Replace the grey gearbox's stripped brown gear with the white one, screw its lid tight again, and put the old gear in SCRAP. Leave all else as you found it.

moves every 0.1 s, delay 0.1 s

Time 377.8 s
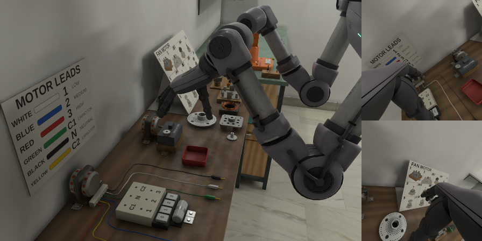C530 R532596518487599503448491585096t515488623i526605624m505606625r484606622l460602603e612605486 L504592422500600500596500472096t515512623i526395624m505394625r484394622l460398603e568599371

hold
R500498500 L500498500
R500493500e500493500 L500493500e500493500
R500486500e501486500 L500486500e501486500
R499480500e500480500 L500480500e501480500
R500476500e498478500 L500476500e498478500
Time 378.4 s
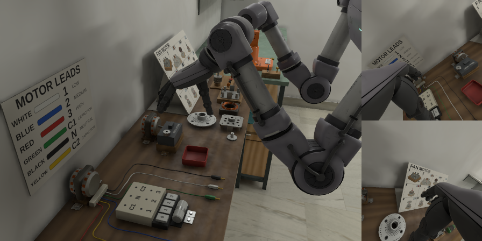C530 R532592518487599503448491585096t515488623i526605624m505606625r484606622l460602603e612602486 L504588422500600500596500472096t515512623i526395624m505394625r484394622l460398603e567596371

R500473500e496477500 L500473500e495476501
R500475500e497478500 L500475500e497477501
R500479500e500479500 L500479500e500479500
R500481500e501480500 L500481500e501480500
R500480500e500479500 L500479500e500479500
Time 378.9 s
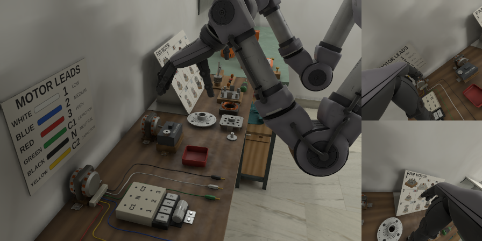C530 R532579518487599503448491585096t515488623i526605624m505606625r484606622l460602603e611591486 L504576422500600500596500472096t515512623i526395624m505394625r484394622l460398603e566584371

R500479500e500479500 L499479500e500479500
R500479500e500479500 L500479500e500479500
R500480500e501479500 L500480500e501479500
R500480500e501479500 L500480500e501479500
R500479500e501478500 L500479500e500478500
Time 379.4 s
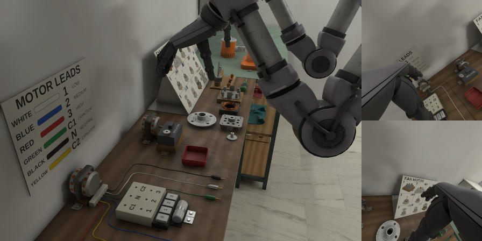C530 R532568518487599503448491585096t515488623i526605624m505606625r484606622l460602603e611580486 L504565422500600500596500472096t515512623i526395624m505394625r484394622l460398603e566573371

R500478500e500478500 L500478500e500478500
R500480500e502479500 L500480500e502479500
R500485500e505480499 L500485500e505481499
R500492500e504487499 L500491500e504488499
hold
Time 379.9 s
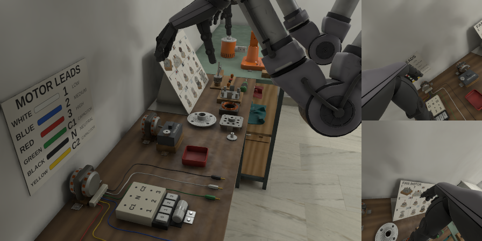C530 R532559518487599503448491585096t515488623i526605624m505606625r484606622l460602603e612569486 L504555422500600500596500472096t515512623i526395624m505394625r484394622l460398603e567562371

hold
hold
hold
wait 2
L500500500r501508501l500501501
Lr503538496l504520506
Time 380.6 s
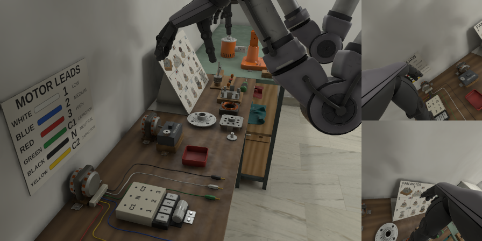C530 R532559518487599503448491585096t515488623i526605624m505606625r484606622l460602603e612568486 L504555422500600500596500472096t515512623i526395624m505394625r484394622l460398603e567561371

Lr505563470l511551498
Lr504555450l512562471
Lr502529453l508542452
Lr500505472l503516461
hold
